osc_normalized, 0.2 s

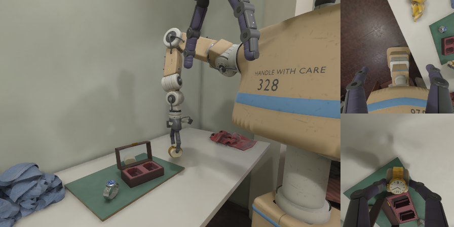R 167 -469 116, 0 0 -100, 18 98 0, 44, tips 0 -30 145, 0 30 146. L 346 17 466, 0 0 -100, 0 -100 0, 126, tips 0 75 146, 0 -74 147. Base. Camera 532 256 428, -42 -89 -18, -90 43 0

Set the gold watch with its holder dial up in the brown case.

[0.000, -0.005, 0.007, 0.000, 0.000, 0.000, 0.55, 0.000, 0.000, 0.000, 0.000, 0.000, 0.000, 0.001, -0.003, 0.000, 0.000, 0.000, 0.000, -1.00, 0.000, 0.000, 0.000, 0.000, 0.000, 0.000, 0.000, 0.000, 0.000]
